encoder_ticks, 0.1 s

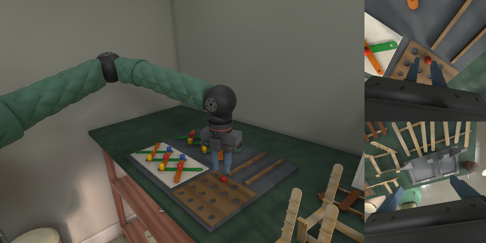R joints -19 123 23 105 120 -83 25, 679 -512 254, 0 0 -100, 0 -100 0, 110. L joints 105 29 -104 108 -80 79 -78, 704 -1 53, 0 0 -100, 42 -91 -1, 27. Torso joints 464. Base. Camera 309 -446 422, 49 80 -34, 83 -55 -9
1830,3449,2309,3237,3414,1109,2331,110,3243,2376,861,3278,1141,2952,1157,27,464,0,0,2048

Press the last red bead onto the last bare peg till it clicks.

1831,3449,2309,3239,3414,1109,2332,110,3239,2369,860,3275,1135,2946,1161,27,465,0,0,2048
